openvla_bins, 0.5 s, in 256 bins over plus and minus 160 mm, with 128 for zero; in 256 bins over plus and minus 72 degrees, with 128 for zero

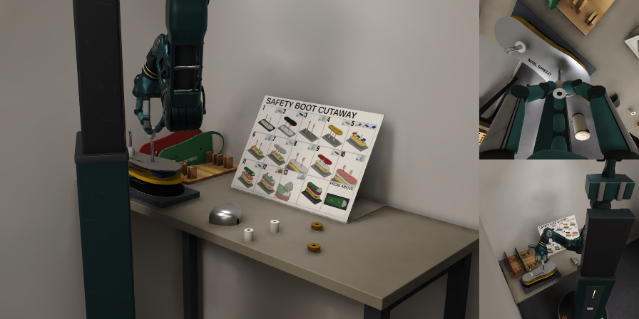R -252 -90 1821, 0 96 27, 80 17 -57, 16, tips 0 -15 152, 13 8 152, -16 9 152. Base. Camera 662, 0 -96 -27

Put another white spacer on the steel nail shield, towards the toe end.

128 140 132 128 128 128 2 128 125 130 130 130 130 126 129 129 128 128 128
